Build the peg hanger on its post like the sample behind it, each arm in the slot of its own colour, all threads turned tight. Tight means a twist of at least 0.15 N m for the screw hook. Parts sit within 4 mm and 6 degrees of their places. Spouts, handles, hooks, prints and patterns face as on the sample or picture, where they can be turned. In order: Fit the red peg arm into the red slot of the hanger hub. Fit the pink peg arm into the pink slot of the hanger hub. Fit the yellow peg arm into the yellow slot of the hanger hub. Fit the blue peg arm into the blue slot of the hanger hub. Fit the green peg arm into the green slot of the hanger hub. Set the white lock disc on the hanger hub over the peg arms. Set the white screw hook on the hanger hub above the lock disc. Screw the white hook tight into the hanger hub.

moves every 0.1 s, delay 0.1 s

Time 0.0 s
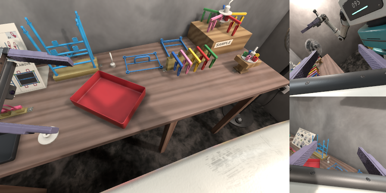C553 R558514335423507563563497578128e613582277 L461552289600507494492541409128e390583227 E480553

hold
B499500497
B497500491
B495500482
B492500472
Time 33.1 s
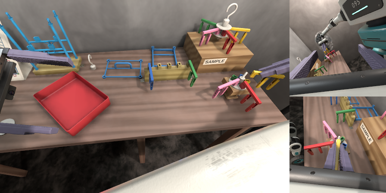C554 R618598351428567515521501598011e631536277 L461552289600507494492540409128e389583227 E480553

R501505501
R501500500501500500500
R500500500
hold
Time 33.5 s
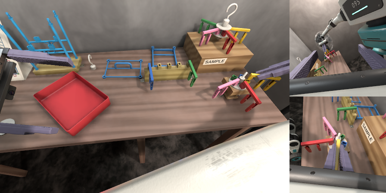C553 R618599351428568515520499598011e631536277 L461552289600507494492540409128e389583227 E480553

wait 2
R500501500
R499503500
R499506500
R500508500
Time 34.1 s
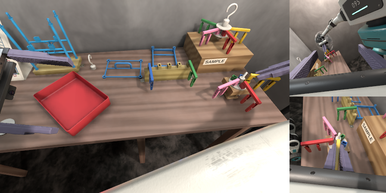C553 R618600351428568515520500598011e631536277 L461552289600507494492540409128e389583227 E480553

R500510500501500499500
R500511500
R500509500500500500500
R500508500
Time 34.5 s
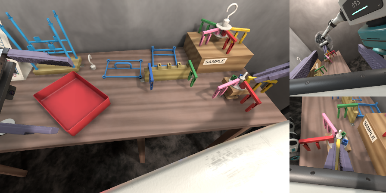C553 R618604351428568516520499598011e631536278 L461552289600507494492540409128e389583227 E480553

hold
hold
R500501500500500500517
hold
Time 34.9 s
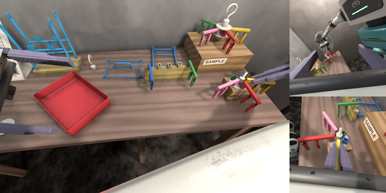C553 R618606351428568515520499598011e630537279 L461552289600507494492540409128e390583227 E480553

hold
hold
hold
hold
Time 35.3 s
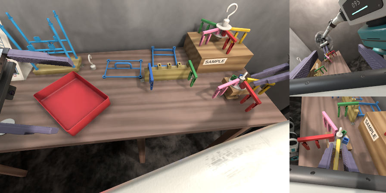C553 R618606351428567515520499598028e630537279 L461552289600507494492540409128e389583227 E480553

hold
hold
R500486500
R498472501500501499500
R487465502498504498500
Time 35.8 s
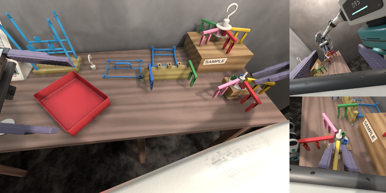C554 R617600351428568516521499598028e631536276 L461552289600507494492540409128e389583227 E480553

R474466505495507497500
R463478508494511495500
R454492510493515494500e504504481
R450500510492516494500e502505491
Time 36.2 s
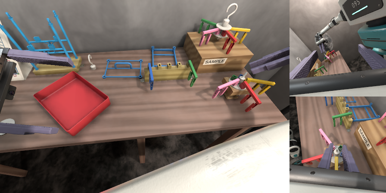C553 R605591354435574520533504594028e634536268 L461552289600507494492540409128e390583227 E480553

R449503510492516494500e500501502
R449505510492516494500
R449505509492515494500
R450505509492515494500
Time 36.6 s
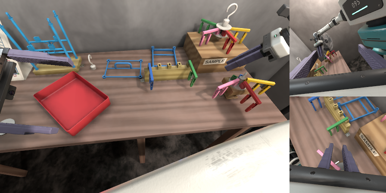C553 R583592358449582524555510583028e634536268 L461552289600507494492540409128e389583227 E480553

R450506509492516494500
R450506509492516494500
R450507509491516493500
R451507509492516493500
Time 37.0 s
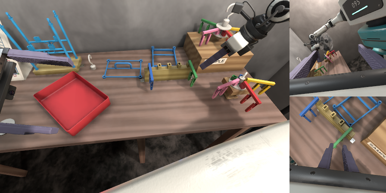C553 R558595363466591523576512564028e626533287 L461552289600507494492540409128e389583227 E480553

R451508509492516494500
R451508508492516494500e458490547
R451509508492516493500
R451507508493516493500
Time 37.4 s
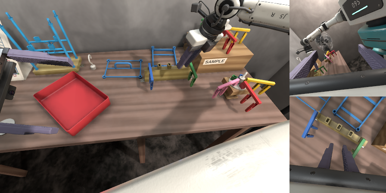C553 R539598366479596519588511546028e613531303 L461552289600507494492540409128e389582227 E480553

R450507507492516494500
R450506507492516494500
R452505507493515494500
R461503505495512495500
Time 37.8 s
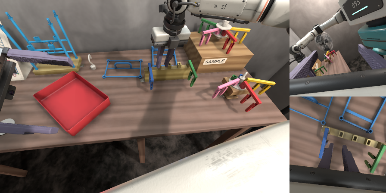C554 R515601369494599509598504519028e581528321 L461552289600507494492540409128e389582227 E480553

R472502504496508496500
R486501502498504498500
hold
R500500500
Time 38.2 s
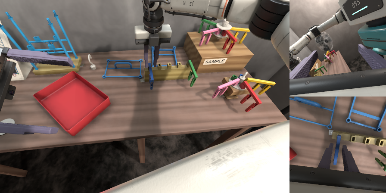C554 R507602370499600506599501511028e569528324 L461552289600507494492540409128e390582227 E480553

hold
R500501500
R500507500
R500514501
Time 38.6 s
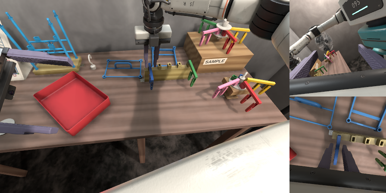C553 R507602370498600506599501511028e569528324 L461552289600507494492540409128e389583227 E480553

R500516501
R499514500
R500509500
hold
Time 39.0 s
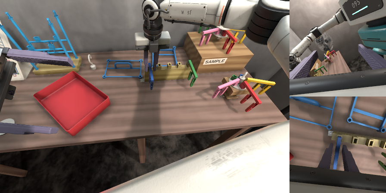C553 R507609370498600506599501511028e569532324 L461552289600507494492540409128e389583227 E480553

hold
R500499500500500500472
hold
hold
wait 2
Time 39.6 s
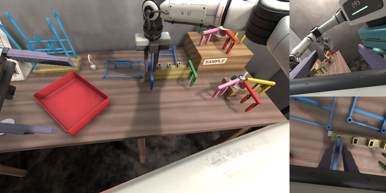C553 R507609371498600506599501511011e569532324 L461552289600507494492540409128e389583227 E480553

hold
hold
hold
R500489500
R502478500500499500500
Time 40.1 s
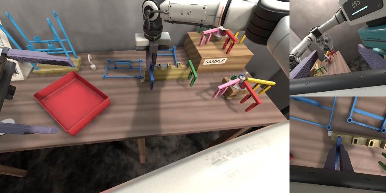C553 R507609371499600506599501511011e569532324 L461552289600507494492540409128e389583227 E480553

R511472499500492500500
R521471499500485500500
R527469499500483500500e524484494
R528469498500482499500
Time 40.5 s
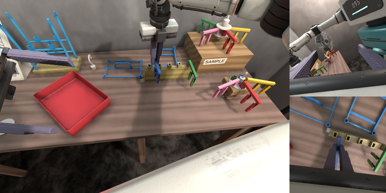C554 R514594370497600506596501529011e577525322 L461552289600507494492540409128e389583227 E480553

R528469497499481499500
R528469499499481499500
R527472501500482499500
R527477502500482499500
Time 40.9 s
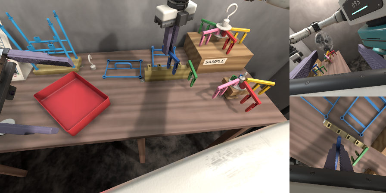C553 R527581370497600505584500555011e586521318 L461552289600507494492540409128e389583227 E480553

R527484505500481499500
R527491509500481499500
R528499513500482499500
R528504515500482499500
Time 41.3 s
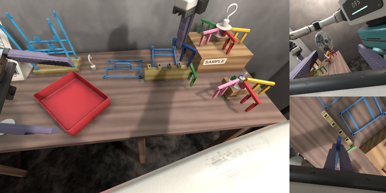C553 R539577374496600504565499576011e592520316 L461552289600507494492540409128e389583227 E480553

R528509517500481499500
R527511517500481499500
R527511514500481499500
R527511511500481499500
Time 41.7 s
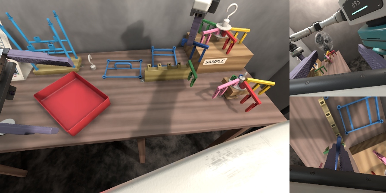C554 R551581381496600503540499591011e593523316 L461552289600507494492540409128e390583227 E480553

R528510507501481499500
R528509504501482499500
R528509501500482499500
R528509498500481499500
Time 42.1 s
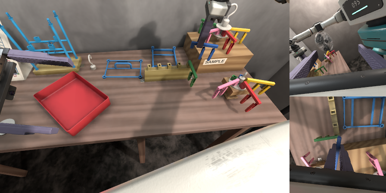C553 R562585383497600502517498599011e596525314 L461552289600507494492540409128e389583227 E480553

R527508496500481499500
R527507495500481499500
R527507493500481499500
R528507492500482499500
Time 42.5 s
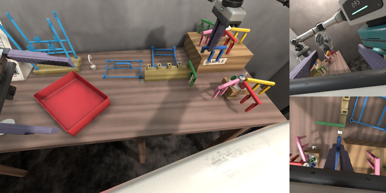C553 R575589381497600502484498599011e604528310 L461552289600507494492540409128e390583227 E480553

R528506491499482499500
R527506489499481499500
R527506488500481499500
R527506488500481500500
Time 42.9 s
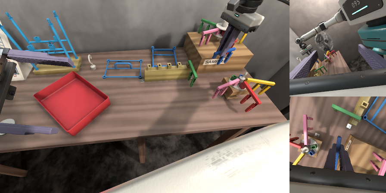C554 R588592376498600501457499590011e612529304 L461552289600507494492540409128e390583227 E480553

R528506489500481500500
R528506489500482499500
R527506488500482499500
R527506488499481499500
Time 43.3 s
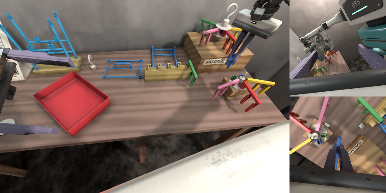C553 R600594371499600501433499575011e618531298 L461552289600507494492540409128e389583227 E480553

R528508488499481499500
R527510489500482499500
R522512491500485499500
R516513493500489499500
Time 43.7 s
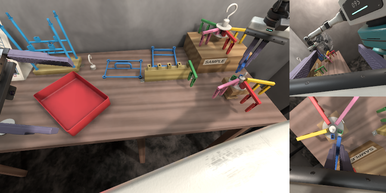C553 R610598367500600500417500556011e622532293 L461552289600507494492540409128e389583227 E480553

R509509496500494500500
R503503499500498500500
R500500500
hold
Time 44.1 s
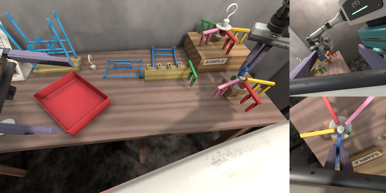C553 R614601365500600500413500549011e623533291 L461552289600507494492540409128e389583227 E480553

hold
R500501500
R499503500
R499506500
R500509501
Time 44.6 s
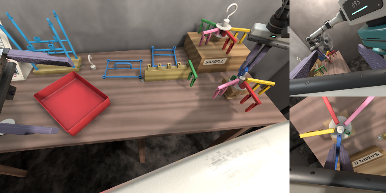C553 R613602365500600500413500550011e623533291 L461552289600507494492540409128e389583227 E480553

R500510501
R500511500
R500510500
R500508500
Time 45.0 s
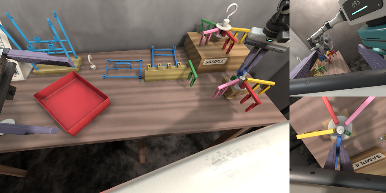C553 R613607366500600500413500550011e623534291 L461552289600507494492540409128e389583227 E480553

hold
hold
hold
R500502500500500500517
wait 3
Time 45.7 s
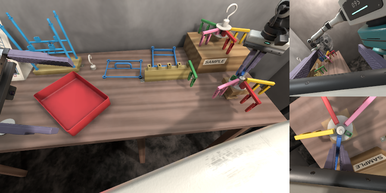C553 R613608366500600500413500550011e623534292 L461553289600507494492540409128e390583227 E480553

R500501500
hold
hold
hold
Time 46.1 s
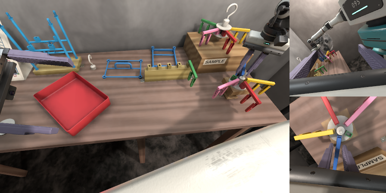C553 R613608365500600500413500550028e623534291 L461552289600507494492540409128e390583227 E480553

R500486500
R498472501500499500500
R487465502501496500500e497490502
R473466505501492500500
